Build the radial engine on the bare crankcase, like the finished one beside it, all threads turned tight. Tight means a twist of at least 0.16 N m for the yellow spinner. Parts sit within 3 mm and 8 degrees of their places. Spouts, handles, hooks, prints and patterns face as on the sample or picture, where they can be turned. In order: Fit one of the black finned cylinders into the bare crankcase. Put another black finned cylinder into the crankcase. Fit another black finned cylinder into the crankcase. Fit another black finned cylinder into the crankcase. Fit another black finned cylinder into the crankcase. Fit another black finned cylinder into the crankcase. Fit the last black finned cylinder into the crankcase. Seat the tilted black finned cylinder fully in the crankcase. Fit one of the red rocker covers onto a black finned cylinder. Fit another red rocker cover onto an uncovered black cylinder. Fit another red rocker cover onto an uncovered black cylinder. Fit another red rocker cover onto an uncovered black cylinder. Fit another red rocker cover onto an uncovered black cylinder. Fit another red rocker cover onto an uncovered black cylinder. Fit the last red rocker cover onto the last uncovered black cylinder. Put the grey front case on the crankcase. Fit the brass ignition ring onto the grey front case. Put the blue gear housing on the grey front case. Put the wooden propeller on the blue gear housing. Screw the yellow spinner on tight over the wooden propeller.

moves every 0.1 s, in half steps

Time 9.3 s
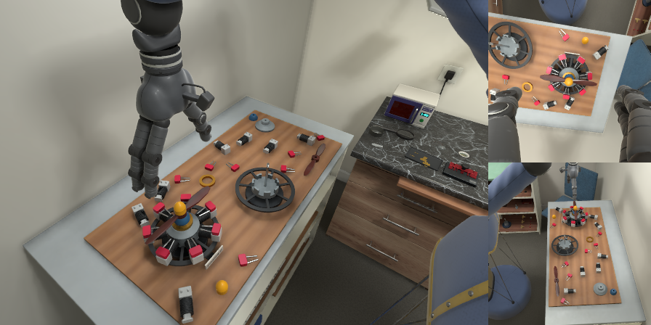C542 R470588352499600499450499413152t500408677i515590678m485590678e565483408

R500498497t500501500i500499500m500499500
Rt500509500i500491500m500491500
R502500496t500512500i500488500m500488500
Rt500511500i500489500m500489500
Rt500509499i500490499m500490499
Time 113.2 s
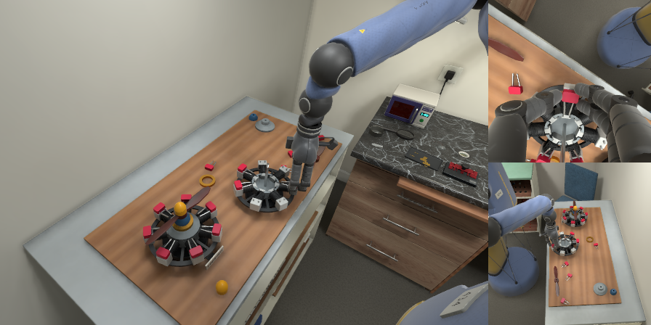C542 R544645393498600500491499400022t500476676i515517677m485523678e639519429

R500476500500498500500t500498500i500503500
R498470514500492500500t500499500i500503500
R497472528502484499500i500504500
R496480534502474499500t500499500i500505501
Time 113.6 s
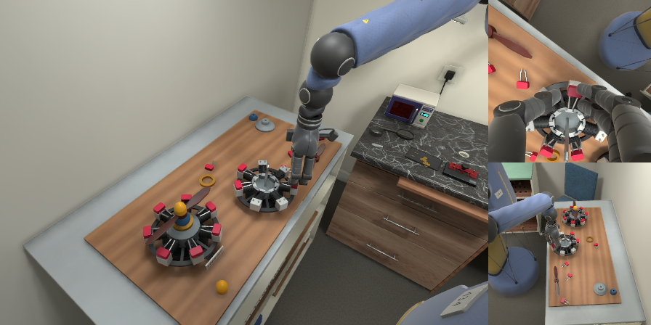C542 R544640397498600500497500400027t500474676i515521677m485525678e641516427

R495488532500464500500
R496492531500462500500
R496494531502462499500e507500499
R498494530502462499500i500501500m500501500e506496498
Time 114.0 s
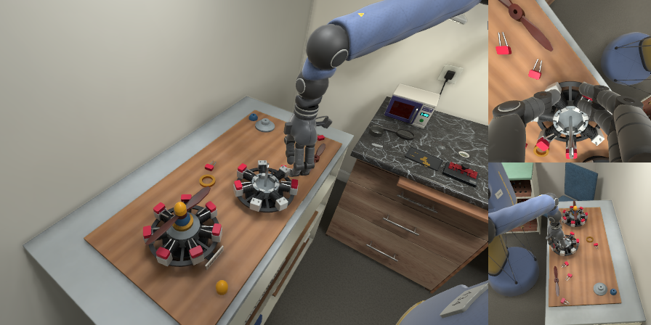C542 R543639404499600499521500402029t500473676i515525678m485525678e643516427

R496496531500462500500e507500499
R496498531500462500500
R496498531502462499500
R498498530502462499500
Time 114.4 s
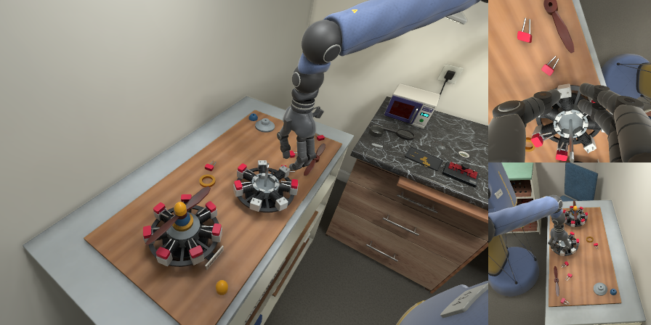C542 R542639412500600499551499414030t500473676i515525678m485526678e643515427

R496500531501462502500
R497504528501462502500e503504500
R497508528502462499500
R495510526502462499500
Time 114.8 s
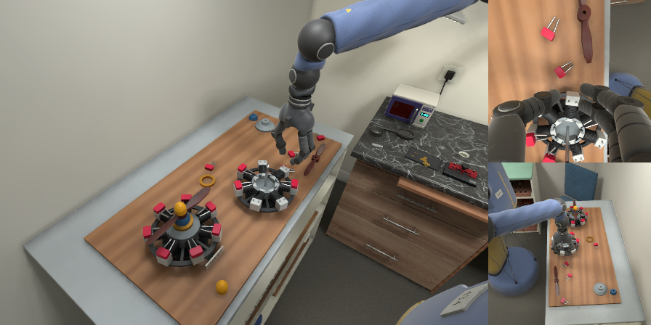C542 R542640419500600499574500433030t500473676i515525678m485526678e642515427

R497514525501462502500
R499518521501462502500e508538514
R499522518501462502500e505544516
R498528514500462500500
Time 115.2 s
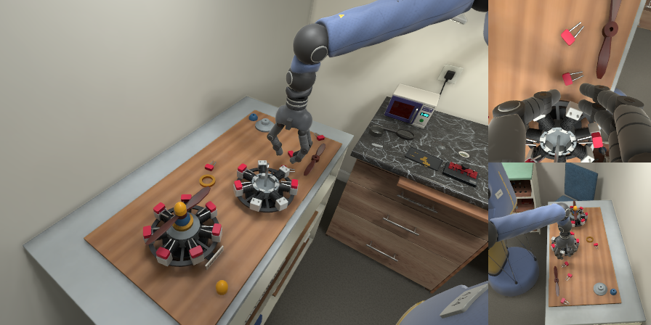C542 R541645425500600499590500457030t500473676i515525678m485526678e643521429

R497526510500462500500
R498528504501462502500
R500530503501464502500
R500528500501476502500
